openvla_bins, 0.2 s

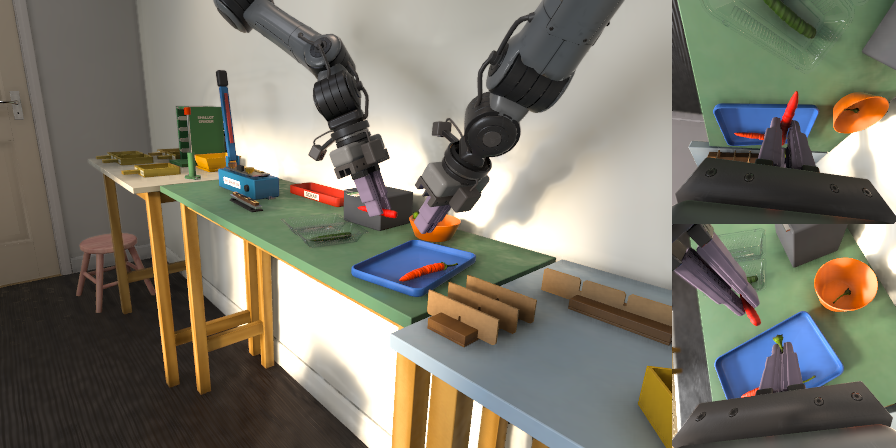R 153 -2 736, -28 64 71, 87 -14 47, 3. L 77 -31 781, 36 92 14, 69 -36 63, 13. Base. Camera 276, 1 -96 -28

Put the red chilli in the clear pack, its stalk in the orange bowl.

139 117 153 119 156 133 0 120 127 136 118 101 124 29 128 128 128
